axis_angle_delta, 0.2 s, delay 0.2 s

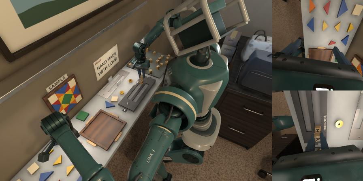R 360 -136 73, -11 0 -99, 98 15 -10, 17. L 335 484 164, 1 0 -100, 99 -16 1, 110. Base. Camera -19 585 802, 35 -59 -73, -87 -50 -1

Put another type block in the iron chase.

right position: -0.1 3.6 -0.1; rotation: -0.08 0.06 -0.99 8.5; gripper: 0.9
left position: 0.0 0.0 0.0
base: 0.0 0.0 0.0
